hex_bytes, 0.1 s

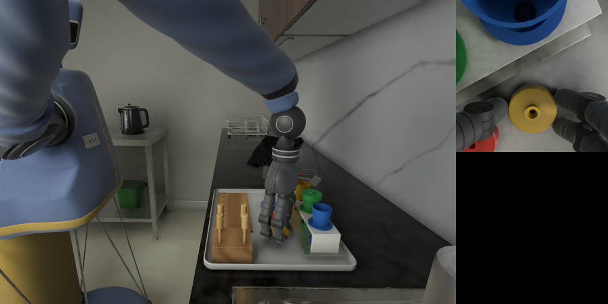R 131 333 520, 0 100 0, -53 0 -85, 46, tips 0 -36 177, 15 32 178, -15 32 178. Base. Camera 1219, 0 26 97, 100 -1 0

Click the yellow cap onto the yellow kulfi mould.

800800800800800800D128008008008007DB8008007F0800800800800
